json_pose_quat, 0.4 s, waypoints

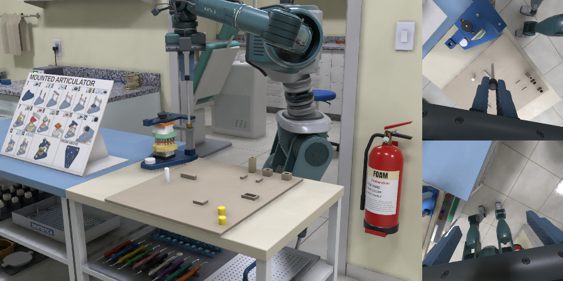R 398 -124 1191, 0 0 -100, 0 -100 0, 110. L 382 328 1145, -1 -4 -100, -100 8 0, 13. Base. Camera 416 1707 1332, -7 -96 -26, -100 8 -2
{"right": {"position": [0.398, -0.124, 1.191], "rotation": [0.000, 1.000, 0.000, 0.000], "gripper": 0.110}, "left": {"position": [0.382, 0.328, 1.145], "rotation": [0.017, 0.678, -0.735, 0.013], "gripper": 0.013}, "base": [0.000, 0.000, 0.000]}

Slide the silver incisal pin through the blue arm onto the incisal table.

{"left": {"position": [0.505, 0.288, 1.166], "rotation": [0.012, 0.822, -0.569, 0.022], "gripper": 0.000}}
